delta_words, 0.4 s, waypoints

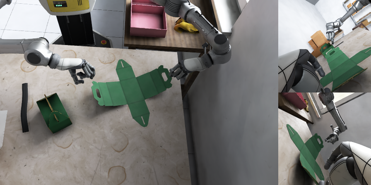R -156 834 512, 46 81 -37, 88 -36 30, 16, tips 16 28 122, 18 74 124, 7 47 80, -11 43 71. L 250 835 558, -42 90 -14, 84 44 30, 17, tips 16 -28 122, 18 -74 124, 7 -47 80, -11 -43 71. Base. Camera 944, 8 87 48, 100 -9 0

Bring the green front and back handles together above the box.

R right 14 down 34 away 3 tipaway 2 tipright 4 close 10t501509498i501492497m500500498r500500498 L left 9 down 33 near 6 close 9t501493499i501508498m500500498r500500498 B500500500
